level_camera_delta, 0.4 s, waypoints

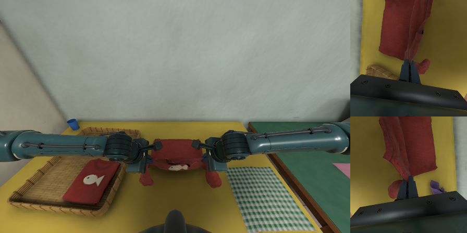R 123 434 307, -19 88 43, 1 -43 90, 3. L -107 435 301, 21 89 41, -1 43 -90, 3. Base. Head 0 35. Camera 611, 0 57 82, 100 0 0

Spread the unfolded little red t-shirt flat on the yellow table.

R500540460501500498497 L500539460500500501497 B500500500 E500500
